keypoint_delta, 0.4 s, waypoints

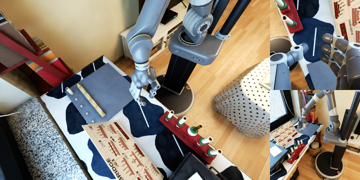R 34 572 286, 11 93 -34, -92 -3 -38, 34, tips 0 -29 176, 30 27 178, 0 28 178, -30 27 178. Base. Camera 831, -4 87 50, 100 4 0

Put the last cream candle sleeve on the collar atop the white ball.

R383531566477496471469496505t500500500i500500500m500500500r500500500 B500500500
